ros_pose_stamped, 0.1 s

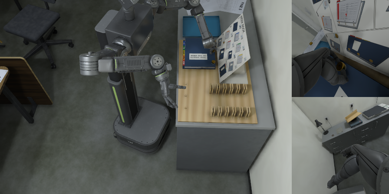R 495 -344 516, 83 20 -53, -4 -91 -41, 81, tips 13 -10 103, 18 89 104, 3 90 105, -11 90 102, -24 88 86. L 446 432 45, -1 0 -100, -9 -100 0, 14, tips 15 -20 90, 14 -58 91, 6 -37 55, -8 -34 49, -18 -34 44. Base. Camera 765 -1049 1624, -31 48 -82, 89 44 -8
right_pose: {position: {x: 0.4955, y: -0.3437, z: 0.5164}, orientation: {x: -0.866, y: 0.118, z: -0.452, w: 0.176}}
right_gripper: {position: 0.0806}
right_thumb: {thumb_x: 0.0125, thumb_y: -0.0104, thumb_z: 0.1033}
right_index: {index_x: 0.0178, index_y: 0.0890, index_z: 0.1043}
right_middle: {middle_x: 0.0033, middle_y: 0.0896, middle_z: 0.1053}
right_ring: {ring_x: -0.0106, ring_y: 0.0899, ring_z: 0.1022}
right_little: {little_x: -0.0236, little_y: 0.0879, little_z: 0.0857}
left_pose: {position: {x: 0.4463, y: 0.4316, z: 0.0447}, orientation: {x: 0.999, y: -0.044, z: -0.004, w: 0.002}}
left_gripper: {position: 0.0140}
left_thumb: {thumb_x: 0.0155, thumb_y: -0.0204, thumb_z: 0.0904}
left_index: {index_x: 0.0145, index_y: -0.0576, index_z: 0.0912}
left_middle: {middle_x: 0.0056, middle_y: -0.0365, middle_z: 0.0552}
left_ring: {ring_x: -0.0082, ring_y: -0.0342, ring_z: 0.0485}
left_little: {little_x: -0.0182, little_y: -0.0338, little_z: 0.0437}
base: {forward: 0.0000, left: 0.0000, turn_left: 0.000}

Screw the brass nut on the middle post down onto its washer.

right_pose: {position: {x: 0.4957, y: -0.3437, z: 0.5163}, orientation: {x: -0.866, y: 0.118, z: -0.452, w: 0.177}}
left_pose: {position: {x: 0.4466, y: 0.4315, z: 0.0445}, orientation: {x: 0.999, y: -0.047, z: -0.003, w: 0.000}}
left_gripper: {position: 0.0131}
left_thumb: {thumb_x: 0.0144, thumb_y: -0.0229, thumb_z: 0.0904}
left_index: {index_x: 0.0145, index_y: -0.0562, index_z: 0.0912}
left_middle: {middle_x: 0.0056, middle_y: -0.0366, middle_z: 0.0598}
left_ring: {ring_x: -0.0082, ring_y: -0.0342, ring_z: 0.0528}
left_little: {little_x: -0.0182, little_y: -0.0333, little_z: 0.0472}
base: {forward: 0.0000, left: 0.0001, turn_left: 0.000}
